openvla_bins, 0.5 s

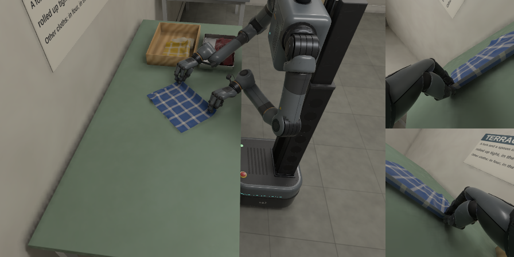R -69 -250 1511, -45 81 38, -66 -1 -75, 0, tips 16 35 124, 24 48 124, 6 48 124, -14 43 56. L 88 -94 1368, -45 81 38, 65 1 76, 0, tips 16 -36 124, 24 -51 125, 6 -49 125, -14 -43 57. Base. Camera 963, 1 -68 -73

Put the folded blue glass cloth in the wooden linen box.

132 122 126 138 138 119 106 127 102 132 130 152 129 128 151 130 128 126 135 132 122 126 138 139 119 109 127 154 131 130 105 129 128 104 130 128 130 135 128 128 128
